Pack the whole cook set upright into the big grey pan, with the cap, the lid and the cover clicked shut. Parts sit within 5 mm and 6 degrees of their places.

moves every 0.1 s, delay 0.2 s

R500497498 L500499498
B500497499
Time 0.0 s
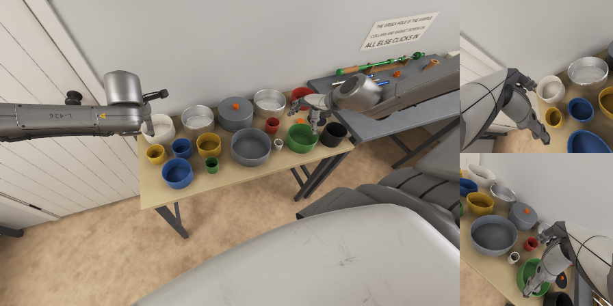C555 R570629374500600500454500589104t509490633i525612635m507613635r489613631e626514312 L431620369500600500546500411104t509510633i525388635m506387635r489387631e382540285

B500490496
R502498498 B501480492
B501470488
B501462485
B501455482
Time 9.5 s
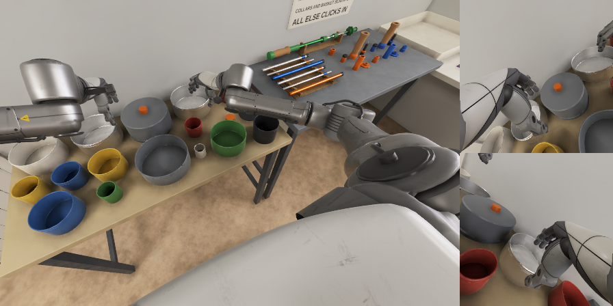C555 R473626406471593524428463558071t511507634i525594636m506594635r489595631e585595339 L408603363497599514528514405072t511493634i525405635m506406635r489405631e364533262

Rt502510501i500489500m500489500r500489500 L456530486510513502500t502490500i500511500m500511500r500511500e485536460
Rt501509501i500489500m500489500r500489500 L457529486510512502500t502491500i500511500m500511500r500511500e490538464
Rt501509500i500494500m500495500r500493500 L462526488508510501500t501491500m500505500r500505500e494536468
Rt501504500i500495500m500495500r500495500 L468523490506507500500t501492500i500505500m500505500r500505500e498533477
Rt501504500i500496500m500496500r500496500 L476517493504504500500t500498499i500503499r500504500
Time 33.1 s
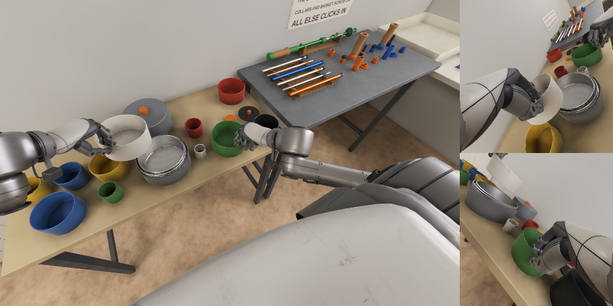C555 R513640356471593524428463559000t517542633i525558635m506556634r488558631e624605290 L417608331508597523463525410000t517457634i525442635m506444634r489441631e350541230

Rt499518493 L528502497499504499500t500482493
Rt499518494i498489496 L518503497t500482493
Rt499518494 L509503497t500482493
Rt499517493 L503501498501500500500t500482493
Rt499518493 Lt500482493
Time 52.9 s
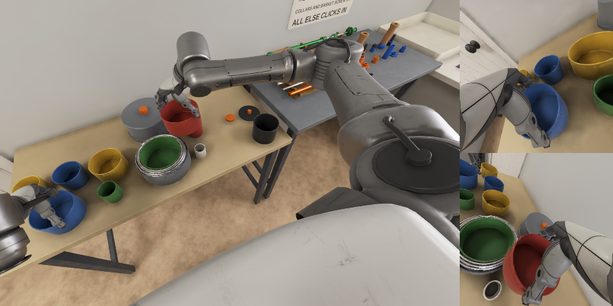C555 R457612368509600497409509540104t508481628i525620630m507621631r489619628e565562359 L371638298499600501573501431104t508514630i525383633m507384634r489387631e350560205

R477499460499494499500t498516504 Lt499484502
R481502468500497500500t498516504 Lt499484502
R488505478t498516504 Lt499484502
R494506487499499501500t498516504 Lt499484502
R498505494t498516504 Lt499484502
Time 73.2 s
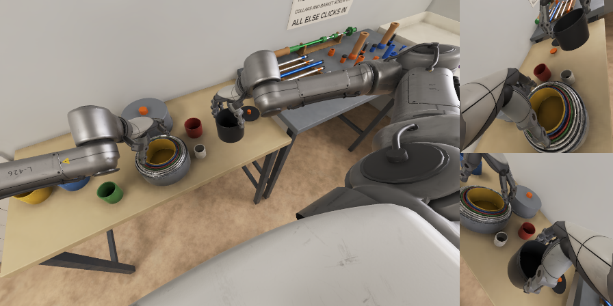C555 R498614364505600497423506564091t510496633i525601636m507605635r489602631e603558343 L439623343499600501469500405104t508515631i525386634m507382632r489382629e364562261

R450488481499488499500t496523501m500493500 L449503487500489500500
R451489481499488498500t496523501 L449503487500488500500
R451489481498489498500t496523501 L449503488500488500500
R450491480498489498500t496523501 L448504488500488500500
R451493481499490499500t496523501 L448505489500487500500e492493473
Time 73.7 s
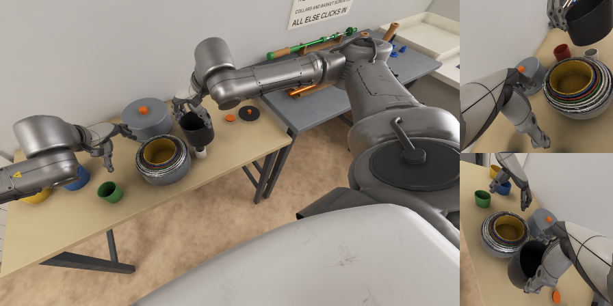C555 R471608354511599496411512544091t510496633i525601636m507605635r489602631e576560356 L413624337500600500487500401104t508515630i525385634m507382633r489382629e355559242

R454495482499492499500t496523501 L449505489500487500500
R461499484499494500500t496523501 L450505488500488501500
R470502488500496501500t496523501 L451505488500490501500
R482505492t496523501 L457504490500492500500
R492506495t496523501 L465503492500494500500
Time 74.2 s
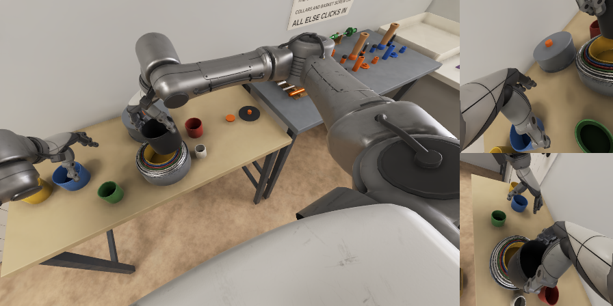C555 R445605345515599495405516528091t510496633i525601636m507605635r489602631e548561360 L384627332500600500511500401104t508515630i525385634m507382633r489382629e351556227

R498504499t496523501 L474502494500496501500
Rt496523501 L483501496
Rt496523501 L492500498
Rt496523501
Rt496523501
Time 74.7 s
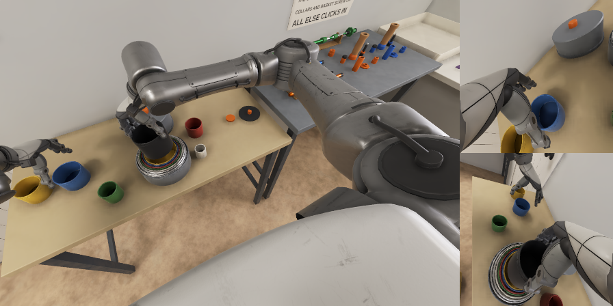C555 R439608343515599495405515527091t510496633i525601636m507605635r489602631e542563359 L366630328500600500520500402104t508515630i525385634m507382633r489382629e350554219

Rt496523501r500494501
Rt496523501
Rt496523501
R502499500t496523501r501495500 L503499500
R503499500t496523501r501496500
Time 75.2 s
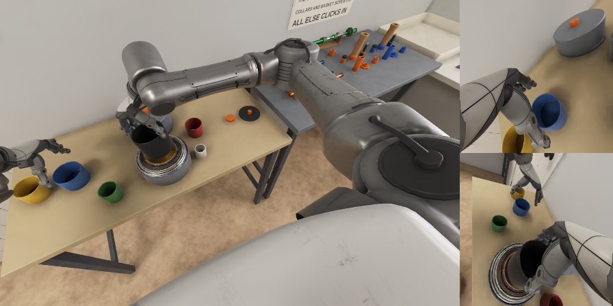C555 R439608343514599495405515527091t510495633i525601636m507605635r489602632e542563359 L365630328500600500520500402104t508515630i525385634m507382633r489382629e350554219

R503499500t496523501
Rt496523501r501495501 L502498500
Rt496523501
Rt496523501
Rt496523501r501496500
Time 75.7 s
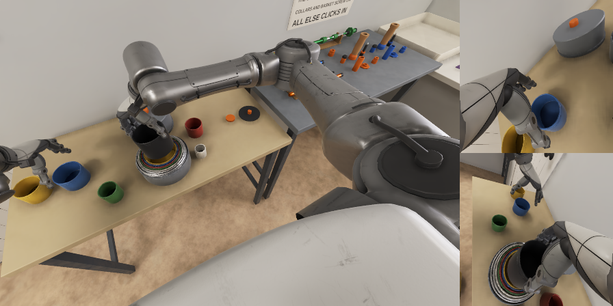C555 R439608343514599495405515527091t510496633i525601636m507605635r489602632e543563359 L366630328500600500520500402104t508515630i525385634m507382633r489382629e350554220

Rt496523501 Lt500499501i500499499m500501500r499507501
Rt496523501 Lt500498502i500501500m500502501r498539498
Rt496523501 Lt500496503i501501501m500504502r499564477
Rt496523501 Li501499500m500504502r501562452
Rt496523501 Lr502535450
Rt496523501
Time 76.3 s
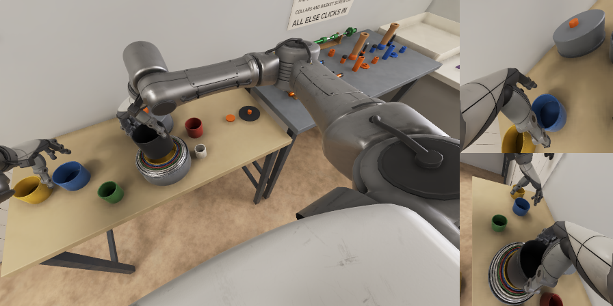C555 R439608343514599495405515527091t510496633i525601636m507605635r489602632e543563359 L366630328500600500520500402104t508513632i525389635m507384634r487423625e350554220

Rt496523501
Rt496523501i499490501 Lr500500494
Rt496523501 Lr500499496
Rt496523501
Rt496523501
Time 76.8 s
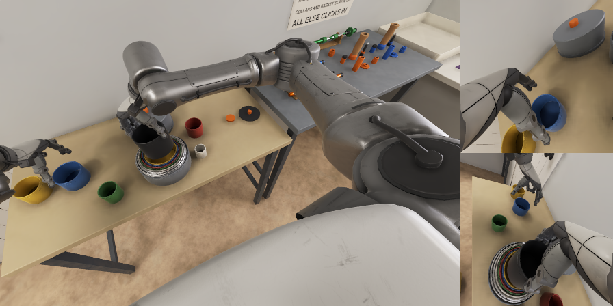C555 R439608343514599495405515527091t510496633i525601636m507605635r489602632e543563359 L366630328500600500520500402104t509511633i526387635m507387635r489458574e350554220

Rt496523501
Rt496523501
Rt496523501
Rt496523501
R502500499t496523501 L502502499t500496501i500502500m500501500
R504504498500500501500t496523501 L502508499t500492502i500503501m500503501r500500499
R504507498500500502500t497523501 L502514499t500497501m500502501r500500499e501507504
R502506499t497523501 L502517499m500502500r501500500
R500505500500501501500t497523501 L501516500r500500501
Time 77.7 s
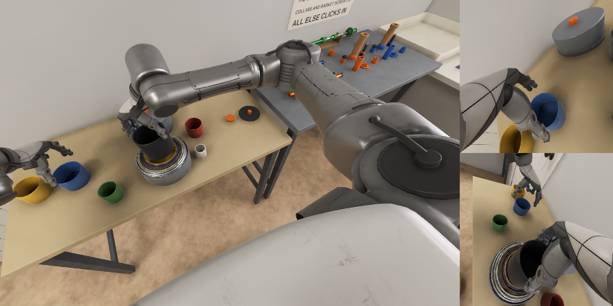C555 R440609343514599495405514527091t510496633i526601636m507605635r489602632e544564359 L366632328500600500520500402101t509506634i526389635m507389635r489457571e350555220

R499504500t497523501 L501512500
R501503500501500503500t497523501 L502506499t500498500m500502500
R504503499502499505500t497523501 L501502499t501495500i500504500m500505500
R507505499502500507500t497523501 Lt501492500i500508500m500508500
R508507498502500508500t497523501 Lt502491499i500510499m500510500
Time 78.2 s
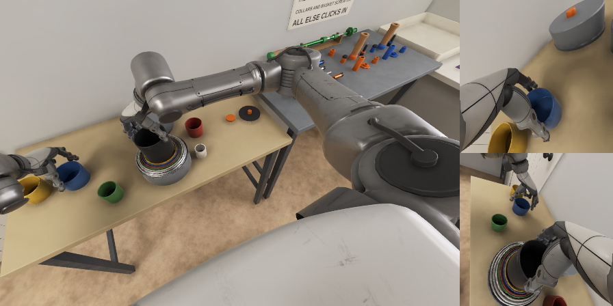C555 R440612343510599496404510527091t510496633i526602636m507605635r489602632e545567359 L366639328500600500520500402099t509505634i526390636m506391635r489457572e351560221

R507511498502500507500t497523501 Lt502491500i500509499m500511500
R505517498501500505500t497523501e511516494 Lt500502500i500509500m501500500
R504523499t497523501e508516494 Lt500495501i500500501m500501500r500500499
R503525499t497523501e504516494 Lt501487501i500500501m500502500r500500497
R501520499t497523501r500495501e501513495 Lt501481501i499502501m500506500
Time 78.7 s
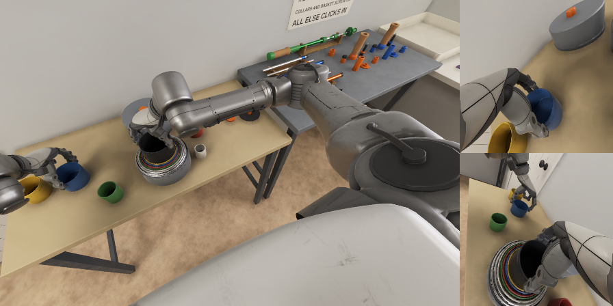C555 R442619342498600499404499527091t510496633i526602636m507605635r489602632e553576356 L366639328500600500520500402085t510501634i526403635m507399635r489457572e351560221

R501509500t497523501e500506498 Lt501485500i499505500m500507500r500500497
Rt497523501 Lt500487500i499507500m500509500r500500497
Rt497523501r501496500 Lt500488500r500500497
Rt497523501 Lt500488501r500500497
Rt497523501 Lt500487501i500505501r500499497
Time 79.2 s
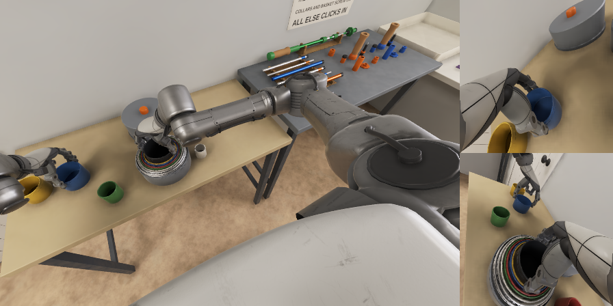C555 R442626342498600499404499527091t510496633i526602636m507605635r489602632e555581354 L366639328500600500520500402082t511497634i526400636m507398635r489457567e351560221

Rt497523501 Lt500486501m500507500r500499497
Rt497523501i498490501 Lt500486500r500499497
Rt497523501 Lt500486500i499505500r500499497
Rt497523501 Lt500487500
Rt497523501 Lt500487500r500499499
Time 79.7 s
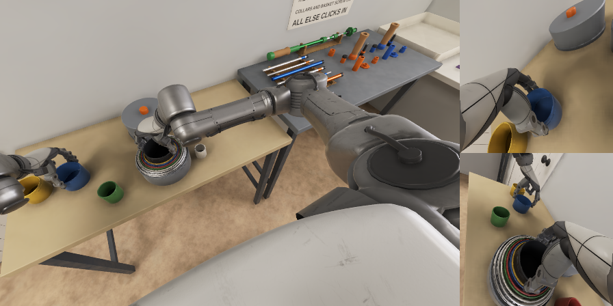C555 R442626342498600499404499527091t510496633i525602636m507605635r489602632e554581354 L366639328500600500520500402082t511497634i526400636m507399636r489455562e351560221

Rt498513501i499494500m500496500r500497500 L502496499t500487500r500498499
Rt500501500i500499500m500499500r500499500 L502492499t500487500
Rt500499500i500501500m500501500r500501500 L504486500t500487500
L511480502t500487500
Rt500499500i500501500m500501500r500501500 L521475504499502500500t500487500
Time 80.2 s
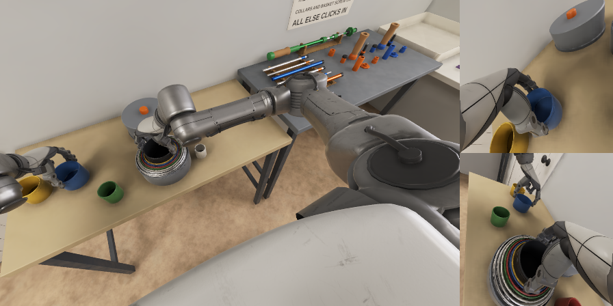C555 R442626342498600499404499527093t510495633i526603635m507606635r489603632e555581354 L366637328500600500520500402082t511498634i526400636m507399636r489453560e351559220

Rm500501500r500502500 L533473507499504500500t500487501
Rt499496500i500504500m500504500r500505500 L543474509498507500500t500487501
Rt499495500i500508500m500507500r500508500 L548476511497509500500t500487501e503488527
R501496499t500497500m500505500r500507500 L550477511497511500500t500486500
R501489499i499504499m499502500 L551479511496512500500t500487500
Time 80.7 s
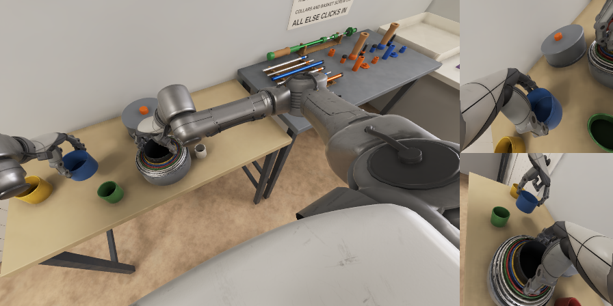C555 R442626342498600499404499527101t509490633i526606636m507609635r489607632e554581354 L382624331500600498512498401082t511498634i526400636m507399636r489453560e351554225

R505485505i499501500 L551480511496512500500t500487500
R511489517501502500500t500501500 L551481511496512500500t500487500
R517496528500504500500 L552482512496512500500t500487500
R521502534500507500500 L553483512497512500500t500487500e516489541
R523506538500509500500 L552484512497512500500t500487500
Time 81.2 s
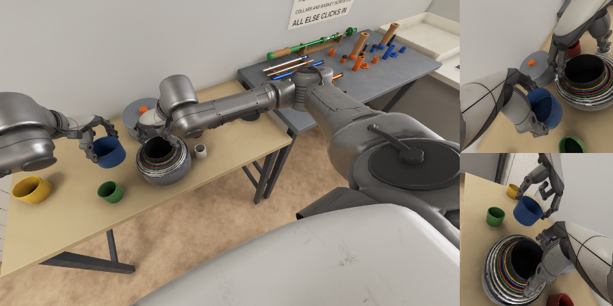C555 R445622347498600500404499529104t509490633i525613635m506613635r489613632e557577355 L409614337498600491490491401082t511497634i526400636m507399636r489453560e355549243

R523507539501509500500 L551485511497511499500t500487501
R522508538501510499500 L547488509497509499500t500487501
R522509537501510499500 L540491508498507500500t500487501
R521509535501508500500 L530494506499504500500t500487500
R518508531500507500500e510497499 L520498503t499487500
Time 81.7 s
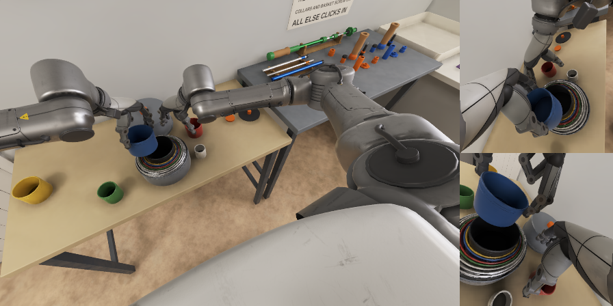C555 R457626368499600500411499545104t509490633i525612635m506613635r489613632e568576354 L436607343496599486470485406082t511498634i526400636m507399636r489453560e364544263

R514506524500505500500e506496500 L511501501t499487500
R510504517 L504501500t499487500
R506502511501501500500 Lt499487500
Lt499487500
Lt499487500
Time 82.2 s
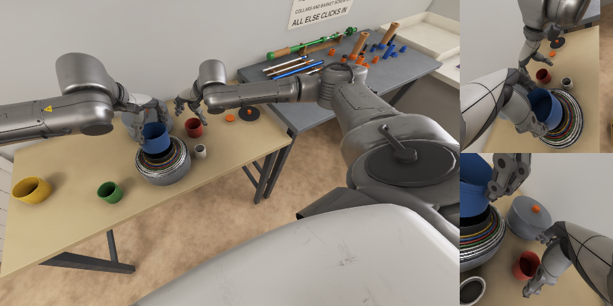C555 R465630383499600500415499553104t509490633i525612635m506613635r489613632e574574353 L444607345496599485468485406082t511497634i526400636m507399636r489453560e370544271

R500499498 Lt499487500
Lt499487500
Lt499487500
L500499498t499487500
R499499498 L498499498t499487500
R498499498 L498499498t499487500
Lt499487500
Lt499487500m501508499
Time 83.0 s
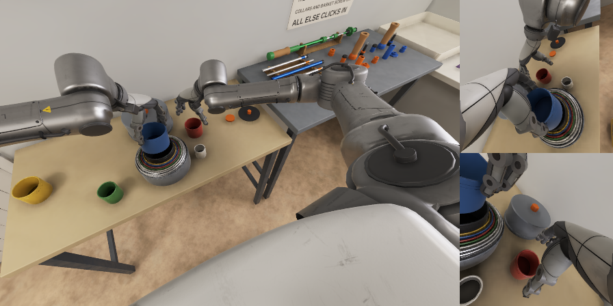C555 R465630383499600500415499553104t509490633i525612635m506613635r489613632e575574353 L443606345496599485468485406082t511497634i526400636m507399636r489453560e369544271

Lt499487500
Lt499487501
Lt499486501m500507500
Rr499484501 Lt499486501
Ri501500500r499449488 Lt499486501
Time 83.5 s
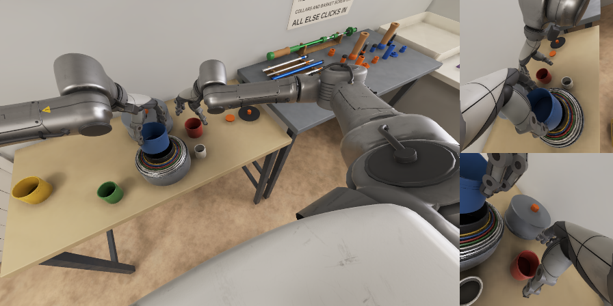C555 R465630383499600500415499553104t509490633i525612635m506613635r489613632e574574353 L443607345496599485468485406082t511498634i526401636m507399635r489453560e369544270

Rr500435461 Lt499486500
Rr501452444 Lt499487500
Rr502482454 Lt499487500
Rr501498478 Lt499487500
Rr500501493 Lt499487500
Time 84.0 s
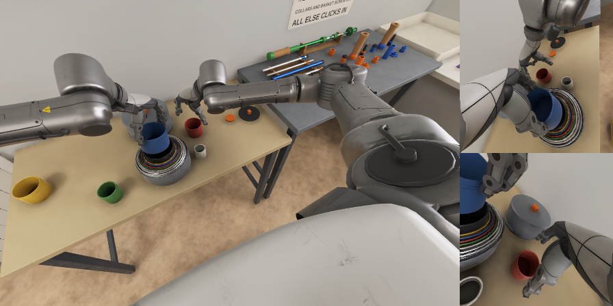C555 R465630383499600500415499553104t509490633i526612635m506613635r489543585e574574353 L443607345496599485468485406082t511497634i526400636m507399635r489453560e369544270

Rt501505501i500499500m501499500r500500498 Lt499487500
Rt501508501i500496500m501495500 L501504498501501501500t499487500
Ri500493500m500492500 L502509498502501502500t499487501
Rt501505500i500493499m500490500 L501509499502501502500t499487501
Rt501505500m500495500 L501507500t499487501
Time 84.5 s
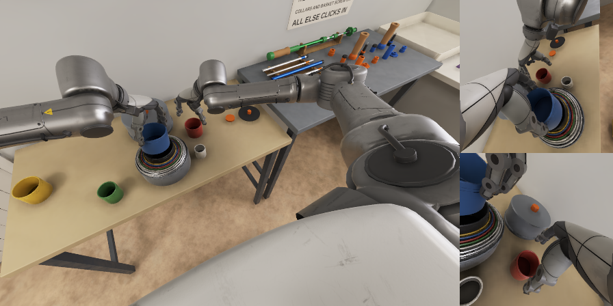C555 R465630383499600500415499553096t510496634i525606637m507610635r489543572e574574353 L444608345495599486468485406082t511497634i526400636m507399635r489453560e369545270

Ri500500499m500495500 L501505500501500500500t499487500
Rt500501500i500501500m500499500 L500503500t499487500
Rt500505500i500497500m500497500r500500499 L499503498504500499500t499487500
Rt500501500i500499500m500499500 L499504496507500498500t499487500e494510491
Ri500499500 L498506494508500497500t499487500
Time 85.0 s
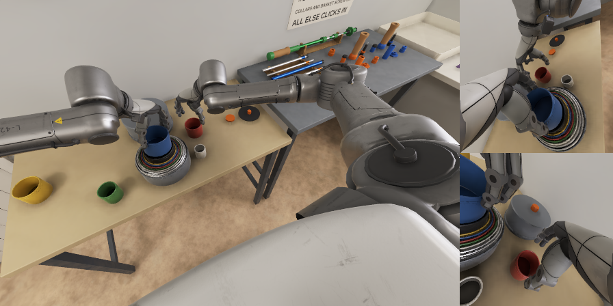C555 R465630383499600500415499553084t511501634i525602635m507601635r489543572e574574353 L444611345493599489467487406082t511497634i526400636m507399635r489453560e370548271

L497507493508500497500t499487500
Ri500499500r500500501 L498511493506500497500t499487500
L498513496504499498500t499487500
L499514498t499487501
L500513499t499487501
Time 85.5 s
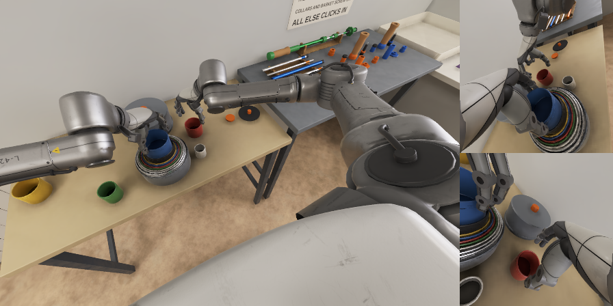C555 R465630383499600500415499553081t511503634i525600635m507600635r489543571e574574353 L443616343499600502467501405082t511497634i526400636m507399635r489453560e366556264

L500509499t499487501
Lt499487500
Lt499487500
Lt499487500
Lt499489500m500506500
Lt500495500i500502500m500503500
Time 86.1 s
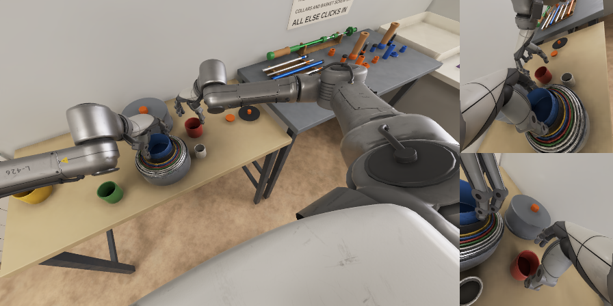C555 R465630383499600500415499553081t511502634i525599635m507600635r489543572e574574353 L443621343499600503468502405082t511498634i526400636m507399635r489453560e366562262

Lt500500501i500499500m500499500
Lt500501500
Li500499500m500499500
Lt500501500i500499500m500499500
Lt500502500i500497500m500498500
Lt500502500m500497500
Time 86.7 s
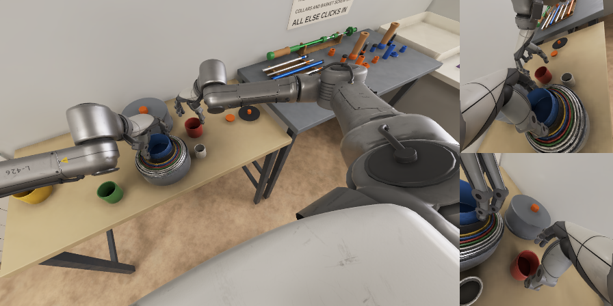C555 R465630383499600500415499553081t511502634i525599635m507600635r489543572e574574353 L443621343499600503468502405086t510500634i526399635m507397635r489453560e366562262

Lt500502500i500497500m500498500r500502505
Lt500502500r500503507
Lt500501500m500501500r500503507
L500493498r500501506
L498485498
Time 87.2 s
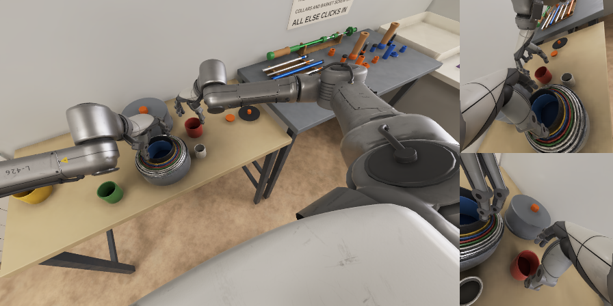C555 R465630383499600500415499553081t511503634i525599635m507600635r489543572e574574353 L443621343499600503468502405092t510503634i526395635m507395635r489456566e366562262

L486485495r500500503
L472491491500499500500
L461497488500496500500e482490470
L454501486500493500500e482491466
L451503485500491500500e484493465
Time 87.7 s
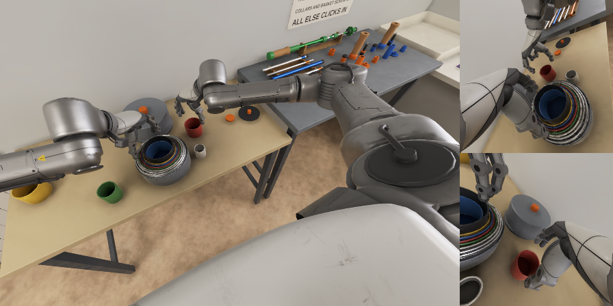C555 R465630383499600500415499553081t511502634i525599635m507600635r489543572e574574353 L434616341499600503469502405092t510503634i526395635m507395635r489456571e362557258

L452504485500490500500
L453504486500490500500
L453505486499490500500
L452505486499489500500
L452505486500489500500
